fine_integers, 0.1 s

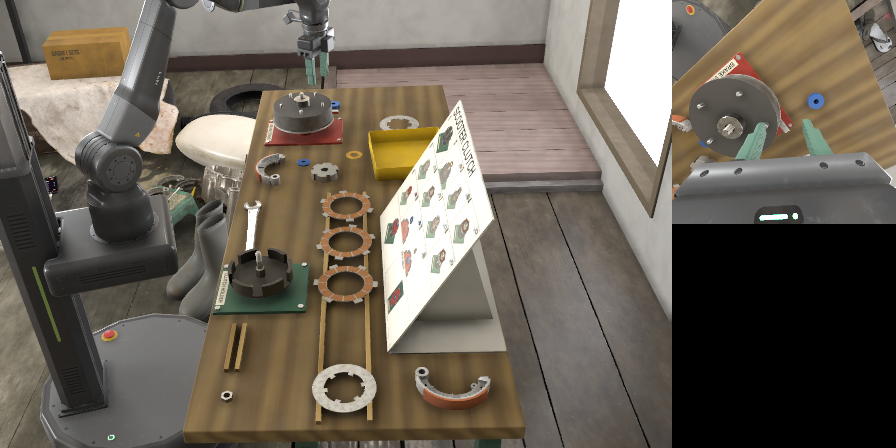R 621 229 130, 0 0 -100, 72 69 0, 53. Base. Camera 224 -1579 929, 19 80 -57, 97 -26 -4
62053,22946,13049,12296,28896,41,5260,0,0,0

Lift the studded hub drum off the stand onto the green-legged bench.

58637,19495,13736,14094,28073,14,5260,1,5,1
